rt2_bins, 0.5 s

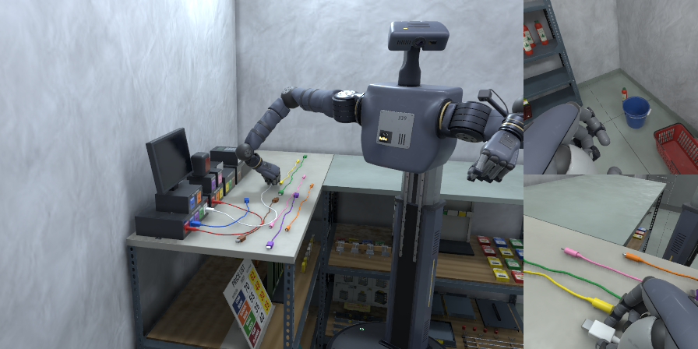R 79 -601 15, -39 -30 -87, -61 79 0, 5, tips 15 33 124, 16 62 125, 6 44 72, -10 40 63, -21 39 57. L 399 359 310, 17 -47 -86, -94 -34 0, 15, tips 17 -26 106, 17 -68 108, 7 -44 74, -10 -40 66, -21 -39 60. Base. Camera 1486 763 636, -67 -68 -29, -71 70 0

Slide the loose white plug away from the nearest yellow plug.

0 95 102 135 128 128 126 255 128 129 128 128 127 128 128 128 125 128 128 125 128 129 126 128 128 128 128 128 128 215 128 128 128 128 128 128 128 128 128 128 128 128 128 128 128 128 128 128
